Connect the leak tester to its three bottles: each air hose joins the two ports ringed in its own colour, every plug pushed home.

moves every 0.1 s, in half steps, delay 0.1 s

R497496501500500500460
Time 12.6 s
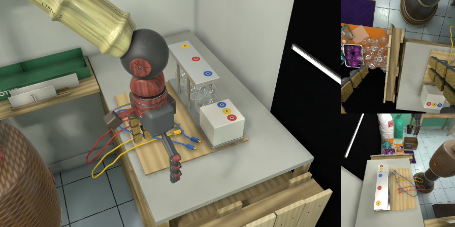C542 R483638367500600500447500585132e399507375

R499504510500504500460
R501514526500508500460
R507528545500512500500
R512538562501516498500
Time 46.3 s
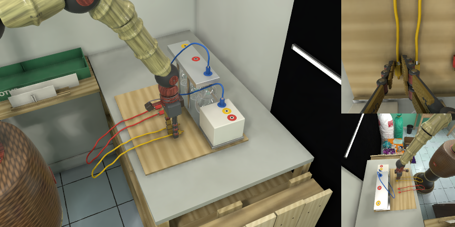C542 R489723468504600501465500594016e439566435

R499484496503508503500
R499472496506518508500
R504460495507530511500
R505456491510542514500
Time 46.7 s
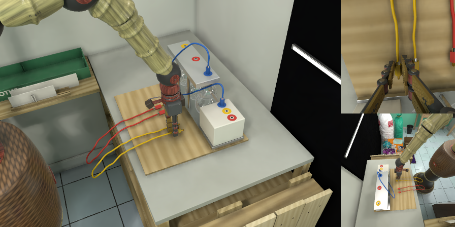C542 R489719468500600504477496597016e439563433

R510450491514556515500
R512446489516566521500
R517446489517576523500
R522444491521580524500
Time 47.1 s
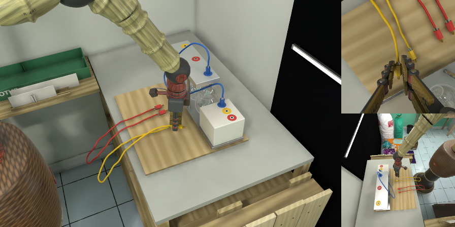C542 R492709467491598516523486596015e441557425

R528444493525582526500
R534442493529580527500
R540440495532576528500
R544440496537572528500
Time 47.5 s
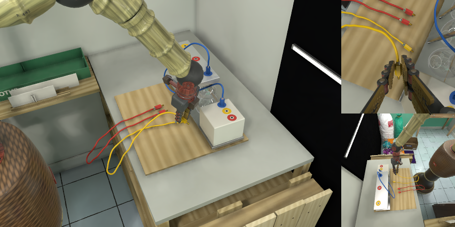C542 R499697466489591541574481564015e444553413

R549442498542566526500
R554444498545560522500
R558446497547554517500
R561450496548548513500
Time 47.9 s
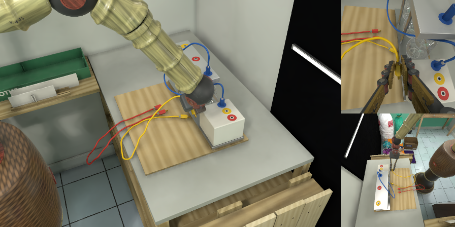C542 R511686466499572569597483519015e447553402

R561454496549544511500
R559462495550540507500
R557470495550534503500
R553478495546530502500
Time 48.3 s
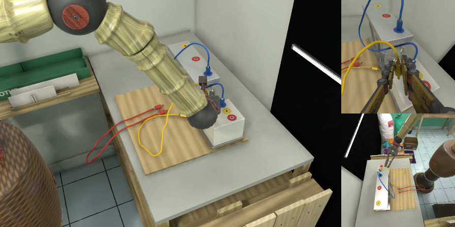C542 R524678465518545587598488486015e450561395

R549490494542528500500
R541500498539526499500
R534512501533522497500
R526520505529518497500
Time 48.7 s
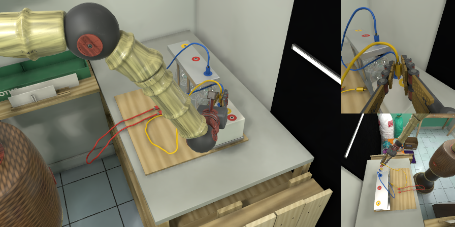C542 R534678464534520592594495466015e455574393

R518528509525514496500
R513530511520510497500
R507528511515506499500
R503522510511504500500
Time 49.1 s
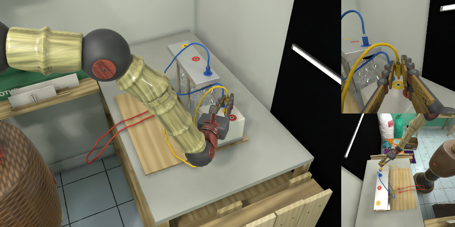C542 R538684465541506591591500459015e458588395

R500510506
R494502504503502499500
R495496502
hold
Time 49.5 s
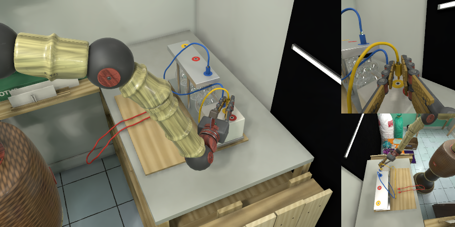C542 R538686466543503590590500457015e458592396

hold
hold
R497496503
hold
R495496502
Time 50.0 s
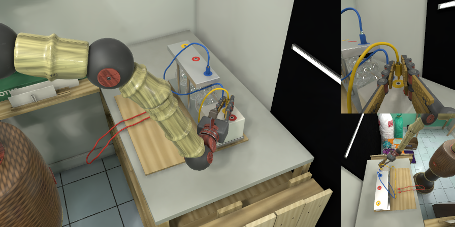C542 R539686467543503590590500457015e458592396

hold
hold
hold
R496500499
R496506499
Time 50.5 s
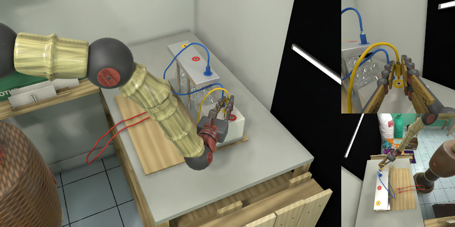C542 R538686466543503590590500457015e458592396

R496510499
R496510499
R497506501
R497504503
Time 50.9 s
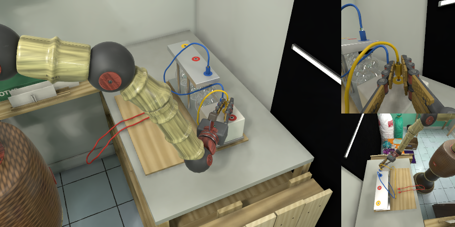C542 R538689466543503590590500457015e458594396

R498502506
R498504506
R497504501
R496508499
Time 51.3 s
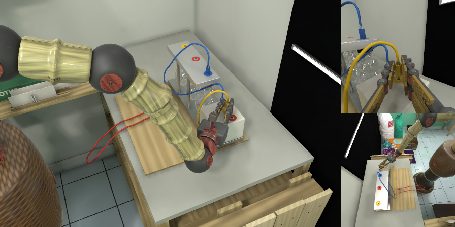C542 R538690467543503590590500457015e458596396

R497514501
R496522501
R496528499
R496534499
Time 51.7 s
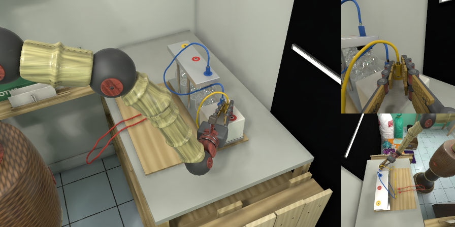C542 R538692467542502591591500458015e459599396

R496542501
R496544501
R494546500
hold
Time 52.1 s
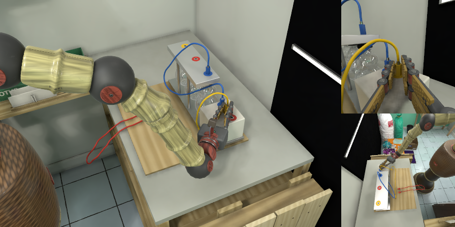C542 R538693467542498591591499458015e459604396

hold
R494530498
R494516498
R494504498
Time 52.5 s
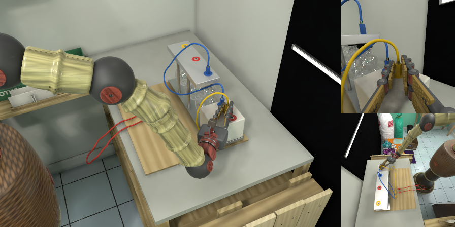C542 R539693467543500591591499457015e459602396

R494496498494500506510
R495494496496500505509
hold
hold
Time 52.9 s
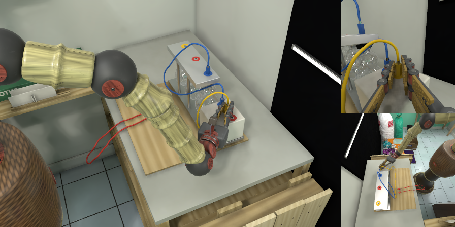C542 R539693467543503590590501457020e459599396

R494492498
hold
R494494500
R491486488503500499500
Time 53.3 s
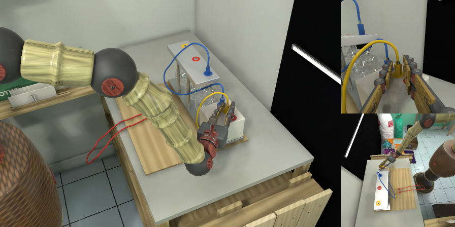C542 R538693466543504590590501457024e459598396

R489474477505498498500
R482460468508496496500
R475446468510494495500
R465438473512490496500
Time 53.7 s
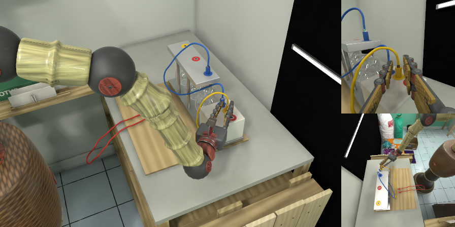C542 R535686460541498591591501459024e458593391

R460432481515486495506
R457426491515484495500
R451422500517480495500
R447418511517478495500
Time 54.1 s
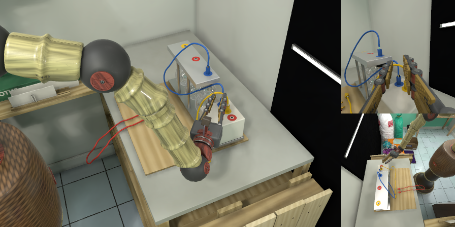C542 R527671458531488594595502469027e457586388

R443418516517476495500
R444418520517474495500
R443420522516474497500
R446424525513476498500
